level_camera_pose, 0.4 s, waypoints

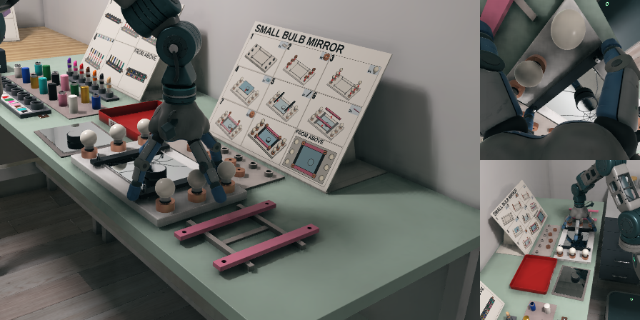R -97 466 1013, 0 100 0, -64 0 77, 160, tips 0 -126 136, 99 0 154, 0 127 135, -97 0 155. Camera 501, 1 38 92, 100 -4 0
R476617503500600500436500577160t500500500i500500500m500500500r500500500

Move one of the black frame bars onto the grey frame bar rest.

R477605502500600500442500581160i492500504r509500503
